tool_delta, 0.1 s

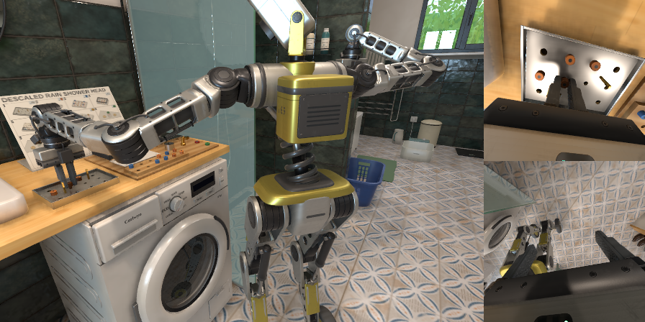R 428 126 1073, 0 100 0, 97 0 25, 110. L -537 339 699, -1 100 0, 56 0 83, 14. Base. Camera 1257, -1 37 93, 100 2 0

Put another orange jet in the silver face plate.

R500500500 L499500507500500500486 B500500500
